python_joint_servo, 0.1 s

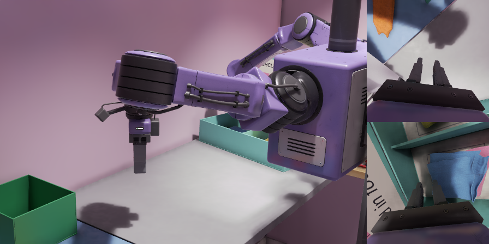R joints 112 29 13 60 -29 -67 33, 592 -482 64, -5 -28 -96, 15 95 -28, 26. L joints 139 70 37 127 -54 -92 -59, 401 287 162, 0 0 -100, 71 -71 0, 29. Torso joints 756. Base. Camera -424 1126 625, 61 -74 -29, -77 -64 2
right.servo_j([1.953, 0.511, 0.221, 1.046, -0.512, -1.164, 0.572])
right.gripper.move(0.026)
left.servo_j([2.434, 1.230, 0.645, 2.219, -0.937, -1.604, -1.032])
left.gripper.move(0.029)
torso.move(0.756)
base.move(0.000, 0.000, 0.000)

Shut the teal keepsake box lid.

right.servo_j([2.041, 0.516, 0.208, 1.100, -0.493, -1.205, 0.585])
right.gripper.move(0.029)
